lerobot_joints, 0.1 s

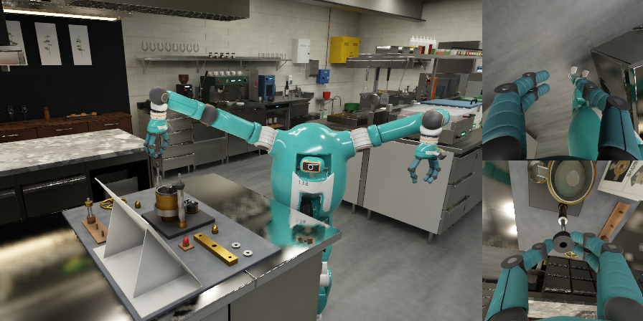R joints 128 91 -112 44 97 -110 2, 363 -675 299, -8 -12 -99, 87 -50 0, 24, tips 0 -21 145, 12 19 146, -12 21 147. L joints 128 99 -104 109 -65 96 -42, 364 385 217, -1 0 -100, 27 -96 0, 40, tips 0 29 145, 12 -28 146, -12 -28 146. Torso joints 485. Base. Camera 1593 -232 658, -95 -7 -30, -8 100 0
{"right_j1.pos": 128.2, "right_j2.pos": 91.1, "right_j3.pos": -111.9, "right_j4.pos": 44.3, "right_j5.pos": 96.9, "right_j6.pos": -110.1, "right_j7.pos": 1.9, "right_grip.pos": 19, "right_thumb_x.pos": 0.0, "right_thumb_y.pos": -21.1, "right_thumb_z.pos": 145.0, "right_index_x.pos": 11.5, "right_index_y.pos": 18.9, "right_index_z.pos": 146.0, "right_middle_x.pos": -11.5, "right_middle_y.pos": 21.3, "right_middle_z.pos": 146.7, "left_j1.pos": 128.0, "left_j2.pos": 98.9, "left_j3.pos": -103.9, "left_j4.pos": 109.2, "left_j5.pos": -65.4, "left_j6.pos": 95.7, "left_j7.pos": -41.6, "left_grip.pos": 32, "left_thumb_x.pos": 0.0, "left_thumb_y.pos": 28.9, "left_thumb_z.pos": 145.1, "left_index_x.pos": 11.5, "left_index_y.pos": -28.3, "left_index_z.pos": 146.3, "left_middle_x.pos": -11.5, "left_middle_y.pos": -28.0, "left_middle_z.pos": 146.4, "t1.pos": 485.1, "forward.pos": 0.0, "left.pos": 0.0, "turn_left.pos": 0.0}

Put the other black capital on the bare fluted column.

{"right_j1.pos": 127.6, "right_j2.pos": 92.2, "right_j3.pos": -111.8, "right_j4.pos": 46.3, "right_j5.pos": 96.7, "right_j6.pos": -109.1, "right_j7.pos": 2.6, "right_grip.pos": 7, "right_thumb_x.pos": 0.0, "right_thumb_y.pos": -2.6, "right_thumb_z.pos": 138.1, "right_index_x.pos": 11.5, "right_index_y.pos": 6.2, "right_index_z.pos": 141.3, "right_middle_x.pos": -11.5, "right_middle_y.pos": 5.1, "right_middle_z.pos": 141.5, "left_j1.pos": 128.0, "left_j2.pos": 98.9, "left_j3.pos": -104.0, "left_j4.pos": 109.2, "left_j5.pos": -65.4, "left_j6.pos": 95.7, "left_j7.pos": -41.6, "left_grip.pos": 32, "left_thumb_x.pos": 0.0, "left_thumb_y.pos": 29.0, "left_thumb_z.pos": 145.1, "left_index_x.pos": 11.5, "left_index_y.pos": -28.4, "left_index_z.pos": 146.3, "left_middle_x.pos": -11.5, "left_middle_y.pos": -28.1, "left_middle_z.pos": 146.4, "t1.pos": 485.1, "forward.pos": -0.1, "left.pos": -0.1, "turn_left.pos": 0.0}
